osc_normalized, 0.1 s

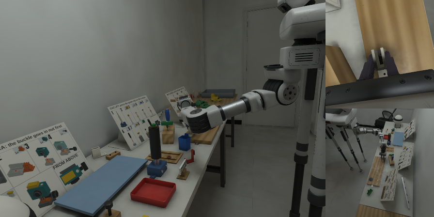R 714 -258 74, 0 -47 -88, -100 -1 0, 24. Base. Camera 332 971 517, 41 -88 -23, -91 -41 -7

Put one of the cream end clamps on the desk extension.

[0.000, 0.000, -0.009, 0.000, 0.000, 0.000, 1.00, 0.000, 0.000, 0.000]
